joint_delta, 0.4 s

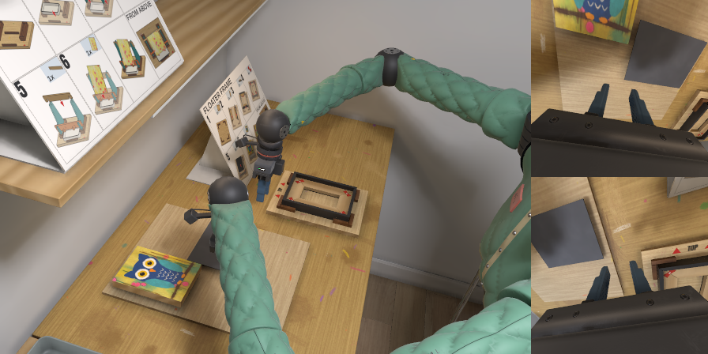R joints 82 45 -91 108 -94 79 64, 744 -144 107, -1 13 -99, -2 -99 -13, 36. L joints 70 42 -75 106 -99 88 61, 751 123 115, -1 -16 -99, -2 -99 16, 36. Torso joints 671. Base. Camera 504 957 1008, 17 -78 -60, -95 -28 10

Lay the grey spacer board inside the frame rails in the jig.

R483451489466482472517500 L483465484470469478505500 B500500500
